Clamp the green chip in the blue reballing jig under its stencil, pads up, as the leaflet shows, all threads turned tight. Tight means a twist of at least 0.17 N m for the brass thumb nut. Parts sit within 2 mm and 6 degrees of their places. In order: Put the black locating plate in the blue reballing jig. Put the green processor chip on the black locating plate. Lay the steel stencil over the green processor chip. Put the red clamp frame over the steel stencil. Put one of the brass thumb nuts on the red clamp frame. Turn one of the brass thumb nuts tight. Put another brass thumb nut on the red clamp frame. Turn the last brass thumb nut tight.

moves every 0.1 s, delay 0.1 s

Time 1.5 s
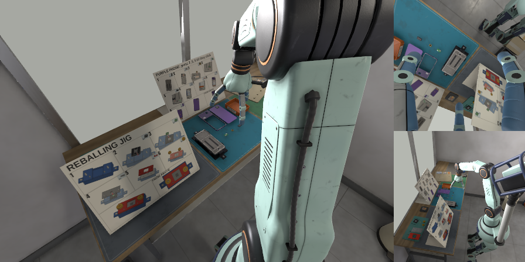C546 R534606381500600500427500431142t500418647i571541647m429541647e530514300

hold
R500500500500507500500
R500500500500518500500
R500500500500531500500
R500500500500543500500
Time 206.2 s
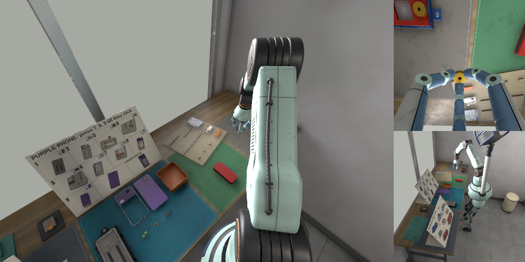C546 R558663408501600499404500471018t500483646i515509647m486508646e542545344

R553510508500484499500
R551511508500484499500
R550511508500484499500
R551511508500483499500
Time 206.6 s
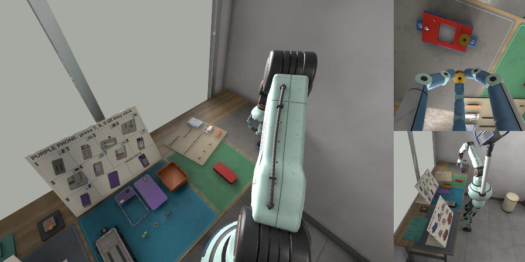C546 R581668412502600498414500449018t500483646i515509647m486508646e554553347

R549511507500484500500
R542510506500486500500t501511495i483490490
R530507505500490499500
R519504503500494499500
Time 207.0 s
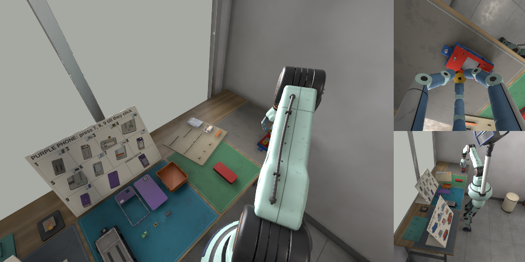C546 R601672415502600498428500431018t500483646i515509647m485508646e566564349

R509502501500497499500
hold
hold
hold
R501502500500499500500
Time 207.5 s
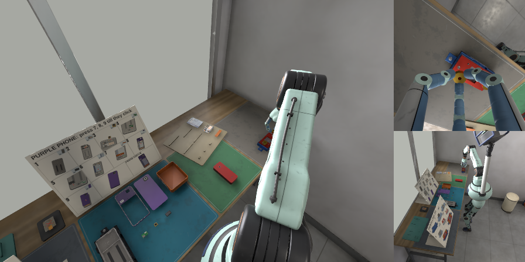C546 R604673416503600498431500428018t500483646i515509647m485508646e569568349

R502506500500498500500
R503509500501498500500
R503511500501497500500
R502509500
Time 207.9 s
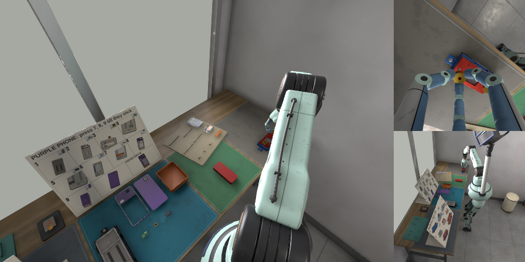C546 R605675416503600499432501426018t500483646i515509647m485508646e569569350

R501507500500499500500
R500505500
R500504500
hold
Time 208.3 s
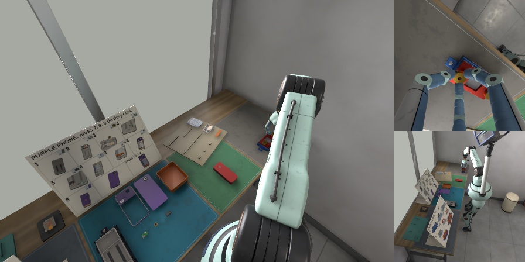C546 R606678416503600499434501425018t500483646i515509647m485508646e570572350

hold
R500501500500508500500
R500501500500519500500t501512495i483489490m513495494
R501501499500536500500
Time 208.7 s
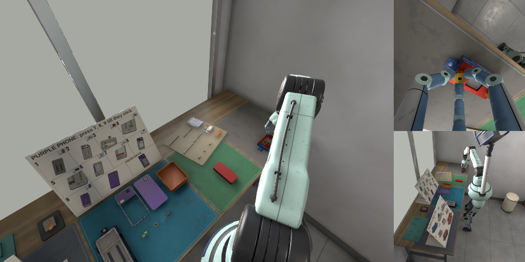C546 R606678416503600499425501434018t500483646i515509646m485508646e570572350

R501501499500551500500
R500501499500558500500t501511495
R500501499500558500500
R500501499500558500500t501511495i484490491m512495495
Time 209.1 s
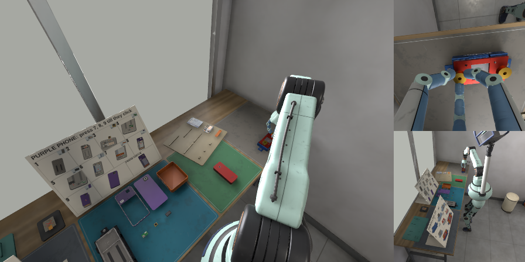C546 R606678416501600498400501499018t500483646i515509646m485509646e571573350

R500501499500558500500
R500501499500559500500t501510495i485490491m511495495
R499501499500557500500
R499501499500557501500
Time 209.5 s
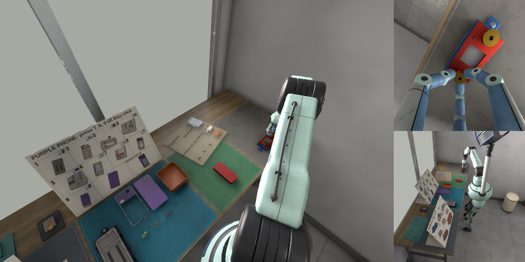C546 R606678415499600498435501576018t500483646i515509646m485509646e571573350

R499501499500559501500
R499501499500559500500t501511495i483490490m512493494
R499501499500558500500t501511495i482490489m513492493
R499501500500558500500t501511495
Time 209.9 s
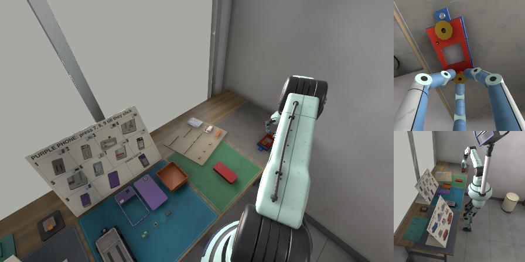C546 R606679415497600500516501599018t500483646i515508646m485510646e572572350

R499501500500559500500
R499501500500558500500t501511495i483490490
R499501500500559500500t501512495m514493493
R499501500500558500500t501512495
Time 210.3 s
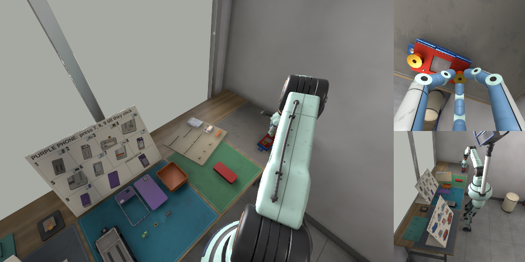C546 R605679415498600502586501551018t500483646i515509646m485509646e572571349

R499501501501559500500t501511495
R499501501501558500500t501511495m513492493
R500500501500559500500t501511495i483490490
R500500501500557500500t501510495m512492493
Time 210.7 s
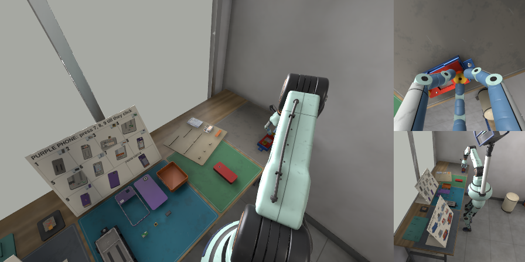C546 R605679416500600503594501466018t500484646i515509646m486509646e571570349

R500501501500558499500
R500500501500559499500t501510495i484491491m512493494
R500500501500559500500t501511495i483491491
R500500501501558500500t501512494i481490489m513493493
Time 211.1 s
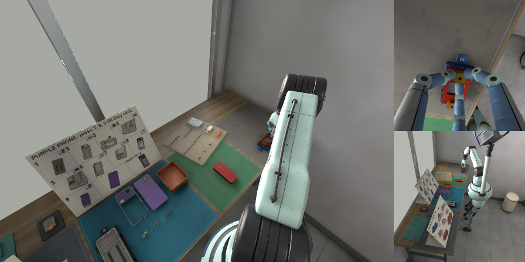C546 R605679416502600501534500406018t500483646i515509646m485509646e570570350

R500500500500554500500t501512494m514492493
R500500500500534500500t501512495i482490490
Rt501512495m514493493
R500500500500502500500t501512495
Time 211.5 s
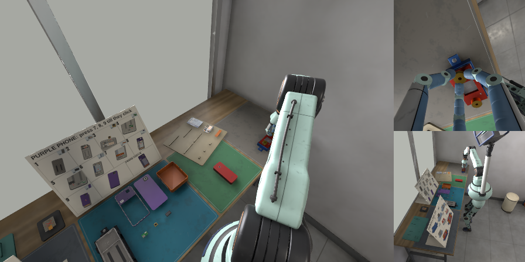C546 R605679416503600500472501404018t500483646i515509646m485508646e570571350

Rt501512494i483490490
Rt501511494m513494493
Rt501508496i487492493m509495495
R500500499500499502500t500503499i496497498m503498499
R500499499500498503500t500499500i501501500m499500500
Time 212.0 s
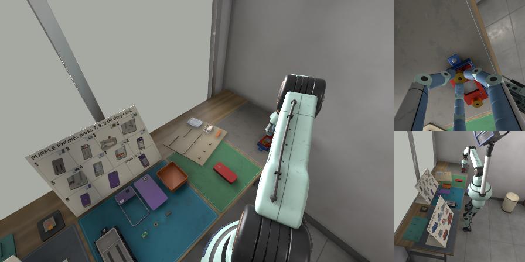C546 R605679416502600500472501404019t500483646i515509646m485508646e570571350

R500499499500494502500t500497500i503502500m497502500
R500499499500487501500t500495500i504503500m496503500
R500499500500470501500t500493500i506503500m494505500
R500500500500454500500i504502500m496503500
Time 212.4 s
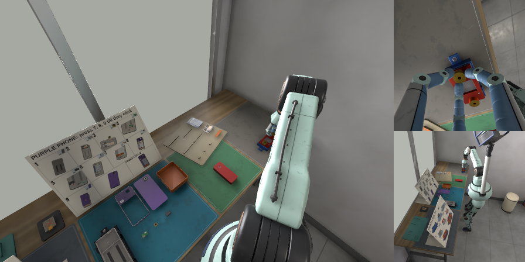C546 R605678415499600500482500402025t500480647i518511646m483510646e571571350

R500501500500447500500t500497500
R500500500500445500500m499500500
R500500500500446500500
R500500500500445500500
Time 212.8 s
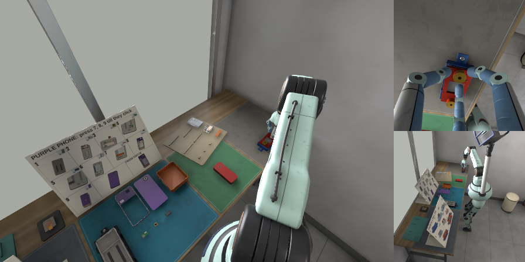C546 R605678415499600500554500416034t500475647i522513647m479513646e571572350

R500500500500446500500
R500500500500445500500
R500500500499444500500
R500500500499446500500
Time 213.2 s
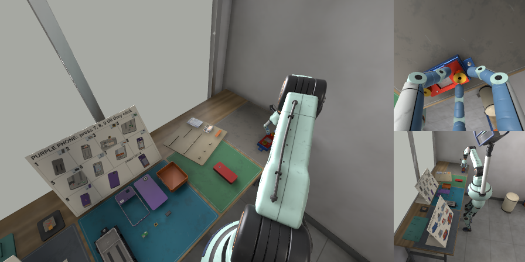C546 R605678415500600500599500484034t500475647i522513647m478512646e571571350

R500500500500446501500
R500500500500445501500
R500500500500444500500
R500500500500445500500
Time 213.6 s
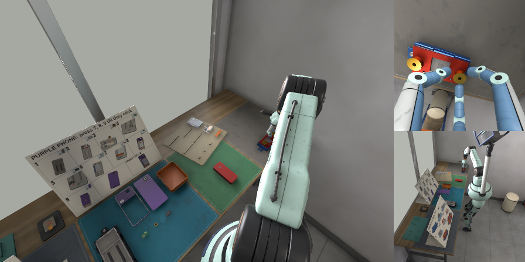C546 R605678415500600499579500561034t500475647i522513647m478512646e571571350

R500500500500446500500
R500500500500445500500
R500500500500444500500
R500500500499445500500
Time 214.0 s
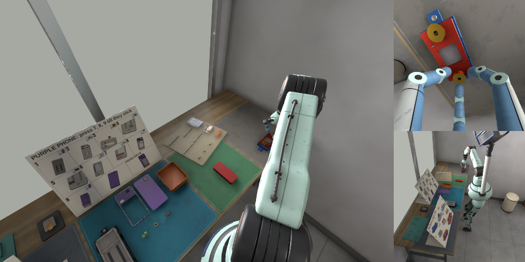C546 R605678415501600500508500600034t500475647i522513647m478512646e571571350

R500500500499445500500
R500500500500445500500
R500500500500445500500
R500500500500445500500
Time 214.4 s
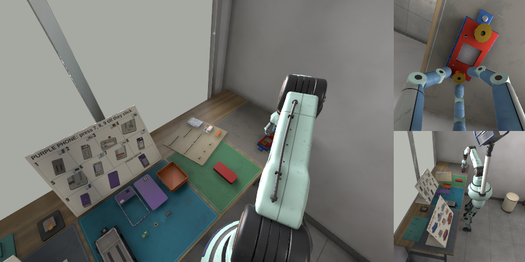C546 R605678415501600501432500573034t500475647i522513647m478512646e571571350

R500500500500446500500
R500500500500445500500
R500500500500446500500
R500500500500445500500
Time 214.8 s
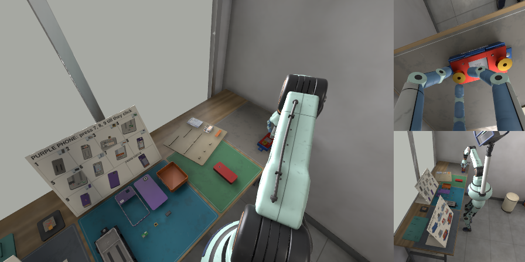C546 R605678415500600501400500499034t500475647i522513647m478512646e571571350

R500500500500445500500
R500500500500449500500
R500500500500468500500
hold
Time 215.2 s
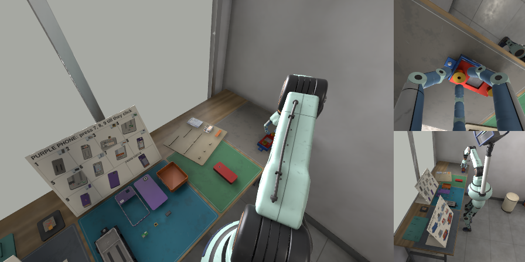C546 R605678415499600501431500427034t500475647i522513647m478512646e571571350

hold
hold
R501500500t500505500i496497500m503498500
R501501500500501500500
R500501499500503500500t500505500m504498500
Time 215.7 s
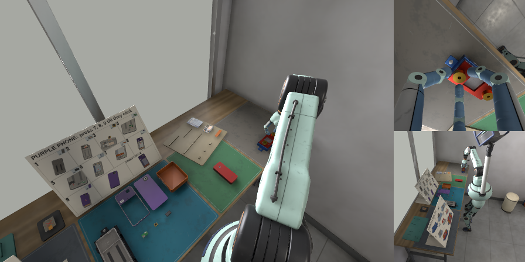C546 R606678416499600501439500421033t500475647i521512647m479512646e571571350

R500500500500506500500t500505500i496498500m504498500
R500500500500514500500t500505500i496498500m504498500
R500500500500524500500i496498500m504498500
R500500500500538500500t500505498i494497497m505497498
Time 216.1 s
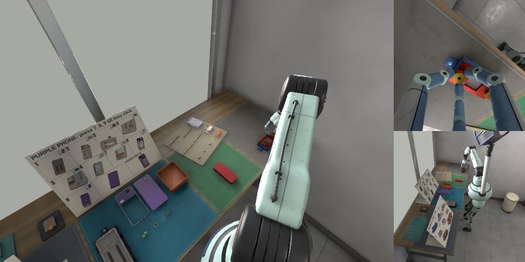C546 R606679415499600501430500428022t500481647i517510647m483510646e571571350

R500500500500552500500t500513493i484491490m515490491
R500500500500557500500t500519489i478487485m521486486
R500500500500559500500t500516492i482490489m517488489
R500499500500559500500t500515493
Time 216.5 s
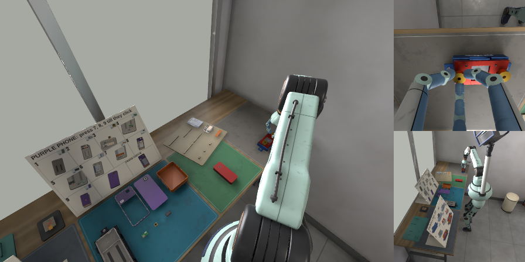C546 R606679415500600501400500490018t500483646i514509646m485510646e571571350

R500499500500557500500t500515492i482489489m517488489
R500500500500558500500
R500499500500558500500
R500499500500559500500
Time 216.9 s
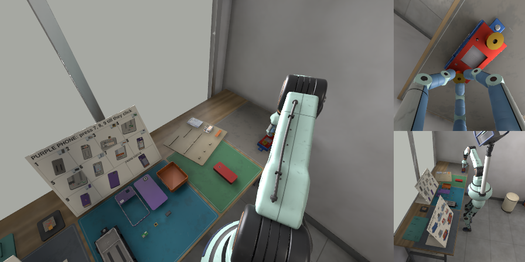C546 R606679415501600501429500570018t500483646i514509646m486510646e571571350

R500500500500559500500
R500499500500558500500t500516492i482488489m517487489
R500499500500557500500
R500500499500558500500
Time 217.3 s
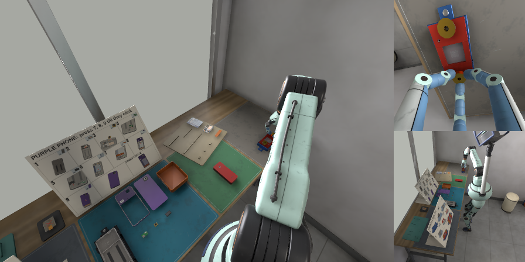C546 R606679415501600500510500600018t500483646i514509646m486510645e571572350

R500499499500558500500
R500499500500558500500
R500500500500559499500
R500499499500559499500m516486489
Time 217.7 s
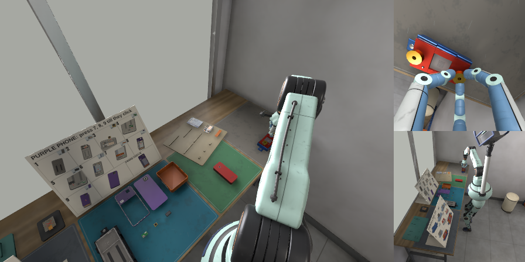C546 R606679415500600499582500557018t500483646i514509646m486510645e571572350

R500499499501558500500
R500500500501558500500
R500500500500559500500
R500499500500559500500
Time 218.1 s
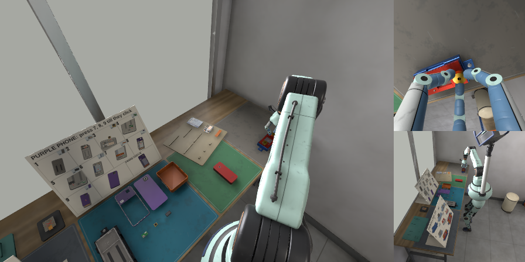C546 R606679415500600499593500462018t500483646i514509646m485509645e571572350

R500500500500559500500
R500500500500557500500i483488489
R500499500500558500500
R500500500500559500500
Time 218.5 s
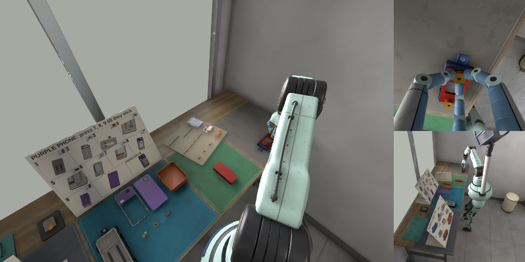C546 R606679415499600500540500408018t500483646i514509646m485509645e571572350

R500500500500554499500
R500499500500533499500
R500500500500512500500
hold
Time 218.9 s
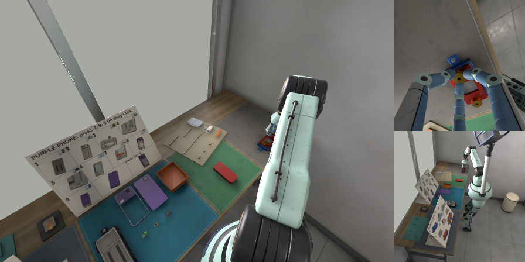C546 R606679415499600501469500405018t500483646i514509646m485509645e571572350

hold
R500499500t500512494i488490492m512489492
R500499500500498500500t500504498i496496498m504496498
R500499500500494500500t500499500i501501500m499501500
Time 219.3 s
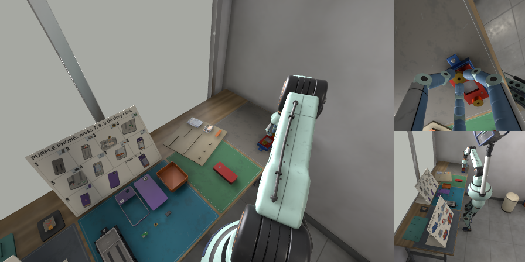C546 R606679415499600501469500405019t500483646i515509646m485509646e571572350

R500499500500487500500t500497500i503502500m497502500
R500500500500470500500t500495500i504502500m496503500
R500500500500453500500t500493500i506502500m494504500
R500500500499446500500t500495500m496502500
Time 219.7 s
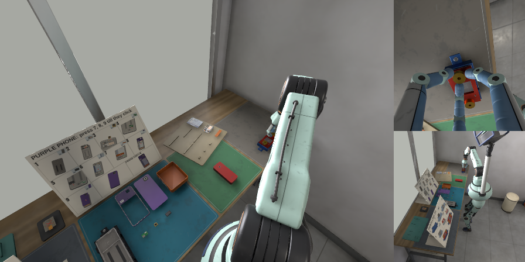C546 R606679415499600500512500401028t500477646i518511646m481512646e571572350

R500500500500446500500m498501501
R500500500500446500500m499500501
R500500500500445500500
R499500500500445500500
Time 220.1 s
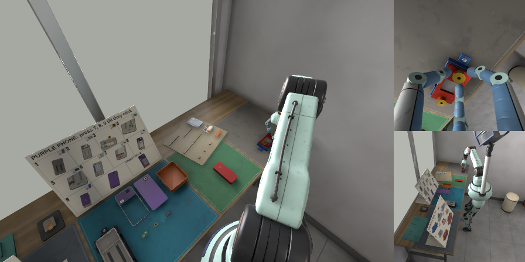C546 R606679415500600499574500433034t500475646i522512646m478513647e571572350

R499500500500444500500
R500500500500444500500
R500500500499444500500
R500500500499446500500
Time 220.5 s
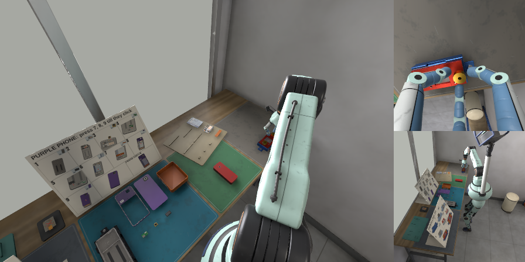C546 R606679415501600499599500510034t500475646i522512646m478513647e571572350

R500500500500445501500
R500500500500446501500
R500500500500445500500
R500500500500444500500
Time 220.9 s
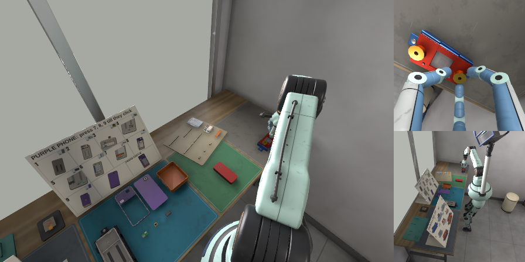C546 R606679415501600500560500580034t500475646i522512646m478513647e571571350

R500500500500445500500
R500500500500444500500
R500500500500446500500
R500500500500445500500
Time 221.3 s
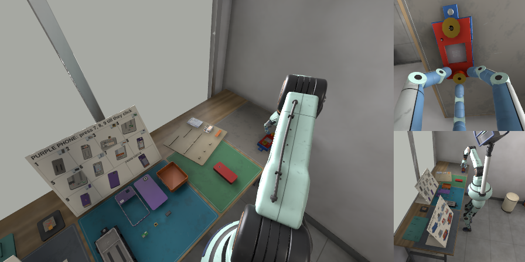C546 R606679415501600501480500598034t500475646i522512646m478513647e571571350

R500500500500446500500
R500500500500446500500
R500500500500445500500
R500500500500444500500
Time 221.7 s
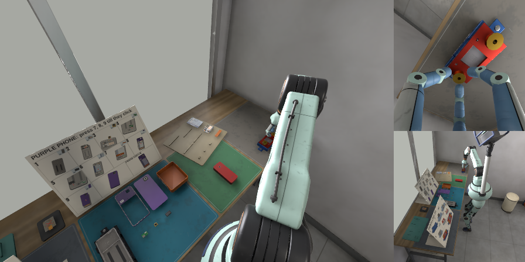C546 R606679415500600501415499553034t500475646i522512646m478513647e571571350

R500500500500445499500
R500500500500444499500
R500500500500446500500
R500501500500446500500
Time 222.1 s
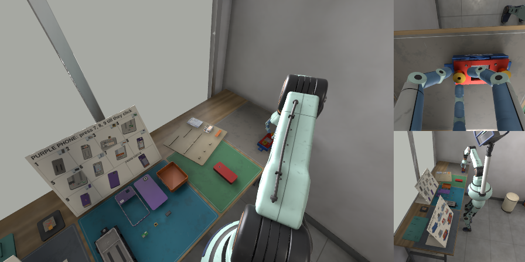C546 R605679415500600501404500472034t500475646i522512646m478513647e571571350

R500500500500448500500
R500500500500468500500
R500500500500489500500
hold
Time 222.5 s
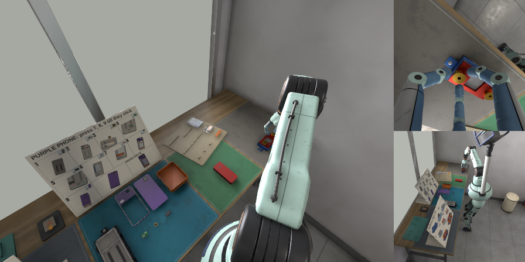C546 R605679415499600501436500423034t500475646i522512646m478513647e571571350

hold
Rt500505500i496498500m505497500
R501500500500501500500
R501500500500503500500m505497500
R500500500500506500500t500505500i496498500m505497499
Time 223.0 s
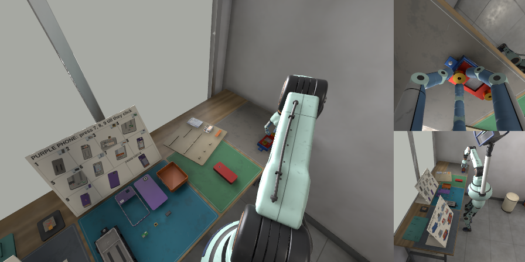C546 R606679415499600501435500424027t500479646i519511646m482511647e571571350

R500500500500514500500t500505500i496498500
R500500500500524500500m503498500
R500500499500539500500t500505498i494497497m507496497
R500500500500551500500t500514492i481490489m519488488
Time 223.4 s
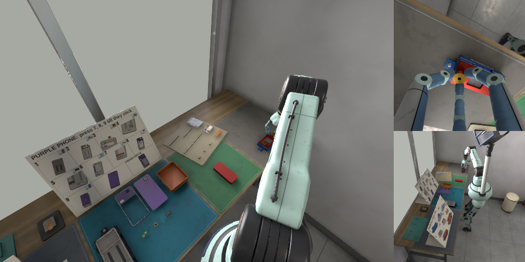C546 R606679415499600501416500445021t500482647i517509647m484510647e571571350

R500501500500557500500t500520488i475486483m526484481
R500500500500559500500t500517491i478489487m522486485
R500499500500557500500t500515492i479491488m521486486
R500499500500557500500m521485486
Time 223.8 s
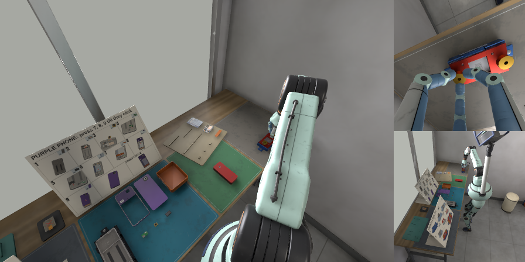C546 R606679415500600501404500527018t500484646i516507645m486510646e571571350

R500500500500558500500
R500500500500559500500
R500499500500558500500
R500499500500559500500i478492488
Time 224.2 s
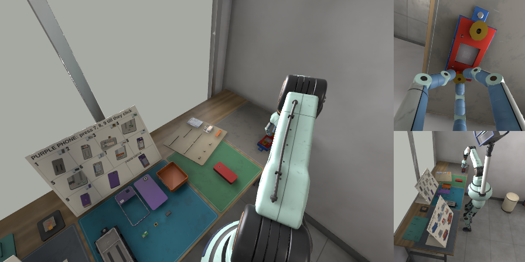C546 R606679415501600501459500591018t500484646i515507645m486510646e571571350

R500500500500557500500
R500500500500557500500
R501499500500559500500
R501500500500558500500i478492488m521484486
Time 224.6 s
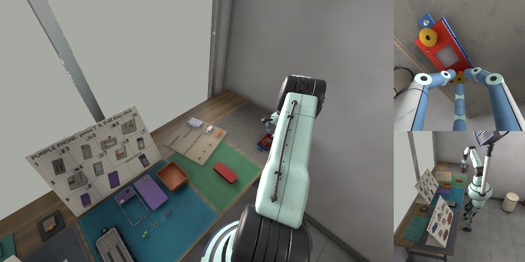C546 R606679415501600499552500585018t500484646i515508645m486509646e571572350

R501500499500558500500
R500499499500557500500
R500500499500558500500
R501500499500558500500
